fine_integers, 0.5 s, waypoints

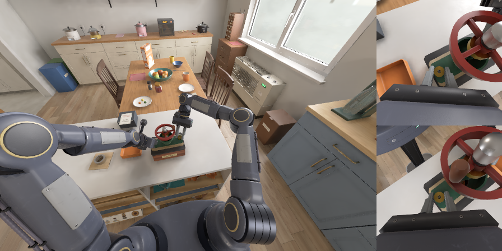R 514 -68 122, -47 30 -83, 54 84 -1, 27. L 510 89 123, 47 -29 -83, -54 -84 -1, 26. Base. Camera 51 -18 721, 66 -15 -73, -22 -98 0
51374,-6840,12217,-7261,-24593,-2121,2670,51006,8910,12282,27492,-8055,8345,2589,0,0,0

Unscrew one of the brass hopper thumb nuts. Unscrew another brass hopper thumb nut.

51279,-6824,12161,-15454,-21184,-4697,3573,51183,8836,12252,21903,-16063,6639,4089,10,1,-1
